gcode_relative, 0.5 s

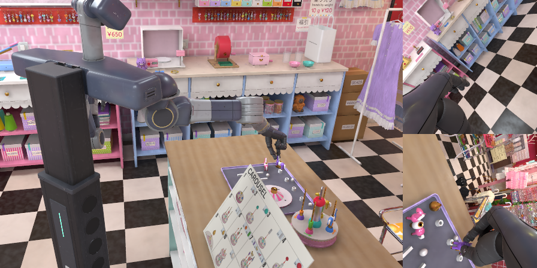R 606 -438 108, -26 -39 -88, 84 -55 0, 0, tips 15 33 125, 17 52 126, 6 44 69, -10 40 61, -21 40 55. L 411 369 219, 0 0 -100, -92 -39 1, 96, tips 15 12 123, 21 -106 124, 4 -106 125, -13 -107 122, -28 -104 102. Base. Camera -703 -842 858, 77 47 -44, 53 -85 3

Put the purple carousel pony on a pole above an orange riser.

T1 G91 G1 X-42.7 Y-28.8 Z88.1 A0.2 B-0.1 C17.9 S0.0
T1 M100 (middle) 0.0 0.1 -4.1
T1 M100 (ring) 0.1 1.0 -2.1
T1 M100 (little) -0.4 0.5 -2.3
